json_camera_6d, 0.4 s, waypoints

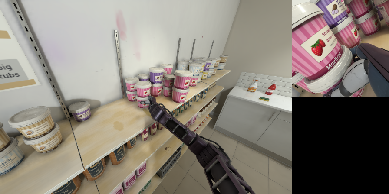R -11 19 647, -75 -8 65, 63 -36 69, 77, tips 13 -5 104, 17 86 105, 4 83 105, -10 83 102, -23 78 91. Base. Head -11 28. Camera 1688, 0 -88 -47
{"arm": {"position": [-0.011, 0.019, 0.647], "rotation": [-0.184, -0.928, -0.325, 0.630, -0.365, 0.686], "gripper": 0.077, "thumb": [0.013, -0.005, 0.104], "index": [0.017, 0.086, 0.105], "middle": [0.004, 0.083, 0.105], "ring": [-0.010, 0.083, 0.102], "little": [-0.023, 0.078, 0.091]}, "base": [0.000, 0.000, 0.000], "head": [-0.191, 0.488]}

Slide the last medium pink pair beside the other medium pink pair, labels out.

{"arm": {"position": [-0.006, 0.019, 0.649], "rotation": [-0.187, -0.931, -0.312, 0.646, -0.356, 0.675], "gripper": 0.062, "thumb": [0.012, 0.028, 0.104], "index": [0.018, 0.076, 0.107], "middle": [0.003, 0.065, 0.104], "ring": [-0.010, 0.075, 0.103], "little": [-0.023, 0.078, 0.091]}, "base": [0.000, 0.000, 0.000], "head": [-0.189, 0.488]}
